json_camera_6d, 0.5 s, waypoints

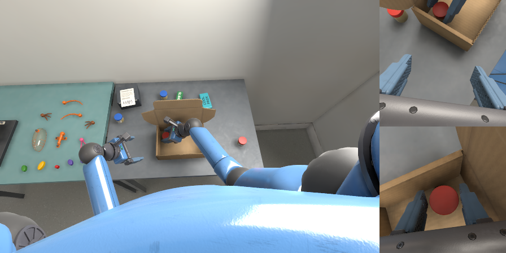R -125 49 967, -63 22 74, 20 -88 43, 51. L -245 100 833, 39 4 92, 46 86 -23, 94. Base. Camera 936, 0 -44 -90
{"right": {"position": [-0.125, 0.049, 0.967], "rotation": [-0.749, -0.418, -0.514, 0.200, -0.882, 0.427], "gripper": 0.051}, "left": {"position": [-0.245, 0.100, 0.833], "rotation": [0.799, -0.508, -0.322, 0.455, 0.860, -0.230], "gripper": 0.094}, "base": [0.000, 0.000, 0.000]}

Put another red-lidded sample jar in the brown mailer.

{"right": {"position": [-0.100, 0.023, 0.908], "rotation": [-0.750, -0.437, -0.496, 0.225, -0.874, 0.430], "gripper": 0.072}, "left": {"position": [-0.245, 0.100, 0.832], "rotation": [0.799, -0.508, -0.322, 0.455, 0.860, -0.230], "gripper": 0.094}, "base": [0.000, 0.000, 0.000]}
